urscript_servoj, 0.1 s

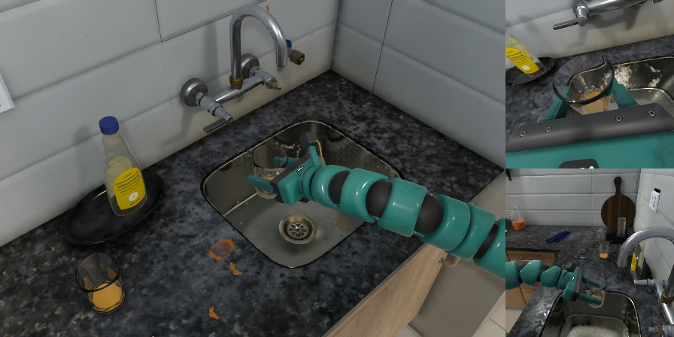R joints 13 6 30 24 24 -19 -140, 657 -604 90, 69 -59 -42, -65 -76 0, 69. Torso joints 675. Camera 638 101 806, 5 -70 -71, -100 -7 0
servoj([0.2221, 0.0974, 0.5274, 0.4258, 0.4238, -0.3293, -2.4433])
rq_move(95)
set_torso([0.675])

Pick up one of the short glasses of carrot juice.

servoj([0.2288, 0.0960, 0.5296, 0.4269, 0.4293, -0.3284, -2.4435])
rq_move(118)
